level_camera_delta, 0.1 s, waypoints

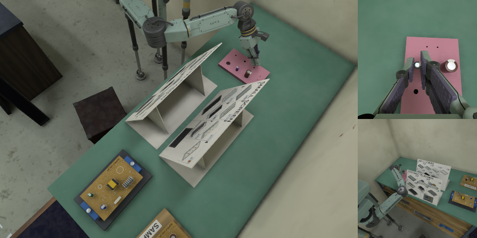R 390 859 666, 46 81 -37, -62 0 -78, 11. Base. Camera 925, 3 92 39, 100 -3 0

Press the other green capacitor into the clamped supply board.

R471462509500500500489 B500500500
